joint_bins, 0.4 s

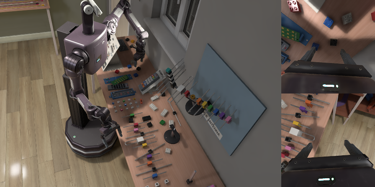R joints -7 -6 36 120 -39 -80 27, 436 -399 109, 45 -19 -88, -39 -92 0, 110. L joints 32 101 -62 125 -60 -8 101, 277 415 98, -1 0 -100, 22 97 0, 86. Torso joints 746. Base. Camera 797 -1141 1448, -20 66 -73, 92 37 9

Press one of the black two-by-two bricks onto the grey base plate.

128 128 128 128 128 128 128 255 119 125 117 110 148 127 110 115 128 128 128 128
